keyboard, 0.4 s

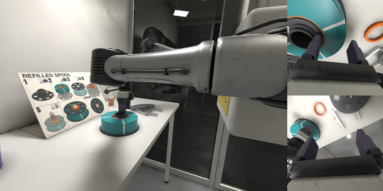R 6 21 909, -8 100 0, 73 6 68, 94. L -96 224 723, 0 100 0, 20 0 98, 65. Base. Camera 304, 1 19 98, 100 -4 0

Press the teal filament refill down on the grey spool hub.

L> x8
